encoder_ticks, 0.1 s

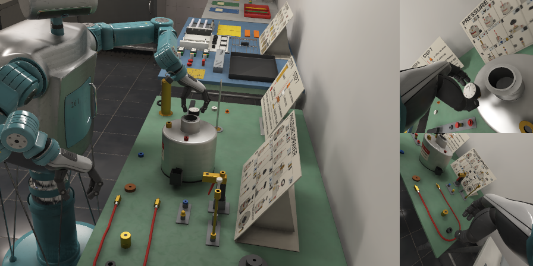R joints -22 54 60 132 90 -89 -15, 329 -416 237, 0 0 -100, 87 50 0, 40, tips 15 19 124, 21 74 125, 4 74 125. L joints 102 47 -94 125 52 -92 98, 504 199 211, 0 0 -100, -94 -34 0, 48, tips 16 -15 124, 24 -78 125, 6 -78 125. Torso joints 242. Base. Camera 723 -1173 868, -12 87 -48, 98 17 6
1801,2659,2727,3549,3072,1032,1872,40,15,19,124,21,74,125,4,74,125,3207,2586,975,3468,2638,1002,3165,48,16,-15,124,24,-78,125,6,-78,125,242,0,0,2048

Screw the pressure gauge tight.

1801,2659,2726,3549,3072,1032,1872,40,15,20,124,21,74,125,4,74,125,3208,2587,974,3466,2642,1007,3151,41,16,-20,124,24,-73,125,6,-73,125,242,0,0,2048
